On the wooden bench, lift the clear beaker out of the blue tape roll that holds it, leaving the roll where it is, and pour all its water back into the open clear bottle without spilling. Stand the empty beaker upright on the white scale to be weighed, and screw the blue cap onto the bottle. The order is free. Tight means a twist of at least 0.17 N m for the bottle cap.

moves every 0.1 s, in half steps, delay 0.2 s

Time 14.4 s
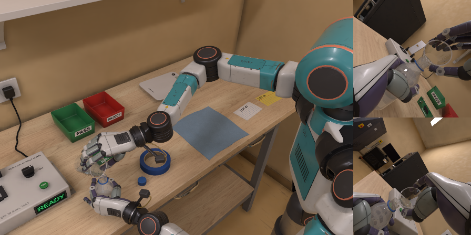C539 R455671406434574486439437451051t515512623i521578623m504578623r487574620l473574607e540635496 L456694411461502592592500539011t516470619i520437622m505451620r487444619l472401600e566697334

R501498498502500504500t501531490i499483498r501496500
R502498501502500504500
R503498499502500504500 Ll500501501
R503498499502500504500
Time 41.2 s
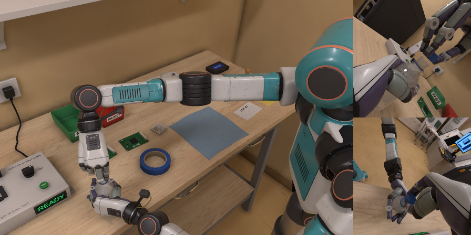C539 R461673401497600509529509405021t515527622i523562623m506564623r492529564l483531557e525630450 L456694411461502592592500539011t516470619i520437622m505451620r487444619l472412605e566698334

R500506504504500500500
R500502504495500497500
R500502504488500497500
R500504507483500497500
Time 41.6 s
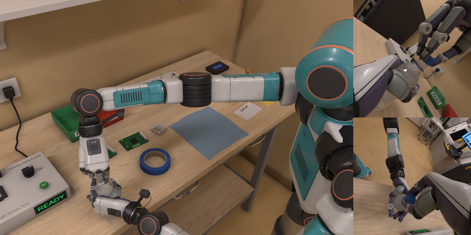C539 R461675401496599514529515405021t515527622i523562623m506564623r492529564l483531557e526631449 L456694411461501592592500539011t516470619i520437622m505451620r487444619l472412605e566698334

R498506506482500495500
R499508502486500496500
R502508501492500497500
R502506501
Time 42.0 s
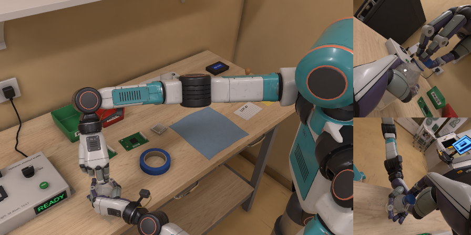C539 R461677402499600502529502404021t516527622i523562623m506564623r492529564l483531557e526633451 L456694411461501592592500539011t516470619i520437622m505451620r487444619l472412605e566698334

Rt501528489m500486493 Ll501502500
hold
Ll501500500
Ll500496499
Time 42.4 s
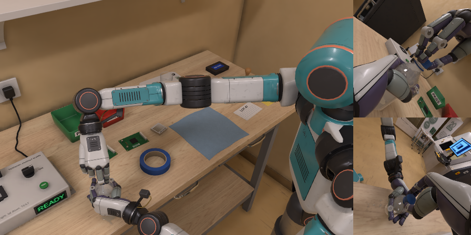C539 R461677402500600499529499404021t516527622i523562623m506563622r492529564l483531557e526634451 L456694411461501592592500539011t516470619i520437622m505451620r487444619l472414605e566698334

hold
Ll501500500
hold
hold
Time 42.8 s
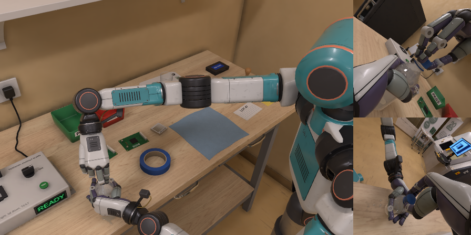C539 R461677402500600499529499404021t516527622i523562623m507564622r492529564l483531557e526634451 L456694411461501592592500539011t516470619i520437622m505451620r487444619l472410604e566698334

hold
Ll500501500
hold
hold
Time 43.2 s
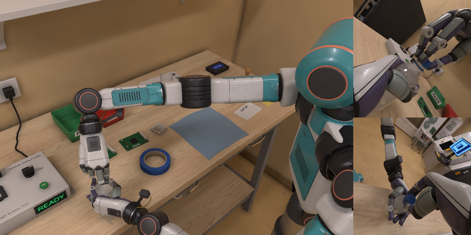C539 R461677402500600499529500404021t516527622i523562623m507564622r492529564l483531557e526634451 L456694411461501592592500539011t516470619i520437622m505451620r487444619l472412604e566698334

Ll500497499
Rt500527489
Ll500496499
R500502500503516499500e502506530
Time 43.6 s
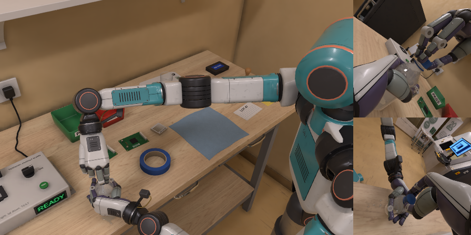C539 R461677402500600499529500404021t516527622i523562623m507564622r492529564l483531557e526634451 L456694411461501592592500539011t516470619i520437622m505451620r487444619l472411604e566698334

R500502500503538499500
R499502502500560500500
R499502502499578502500
R500504500499586502500 L502500501l500501501
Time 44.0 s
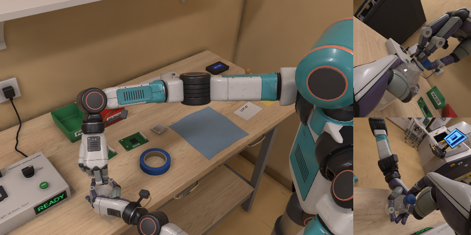C539 R461677402500600501510501401021t513527622i523562623m507564622r492529564l483531557e526636458 L456694411461501592592500539011t516470619i520437622m505451620r487444619l472408603e566698334

R500504500500588500500e521504568
R500504500498588499500e514506545
R498504499500588500500t505528489i499487496m498485494e511514524
R498502499500590500500 Ll501502501
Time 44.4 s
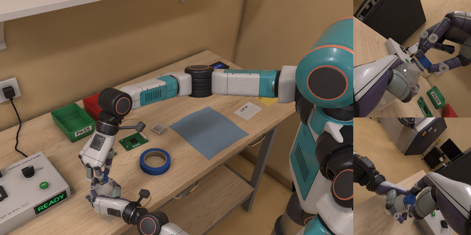C539 R461677402500600501448501414021t512527622i523561623m507564622r492529564l483531557e531640476 L456694411461501592592500539011t516470619i520437622m505451620r487444619l472409604e565697334

R497504501500592500500
R498504499502594501500
R500502500502594501500
R499502502502594501500
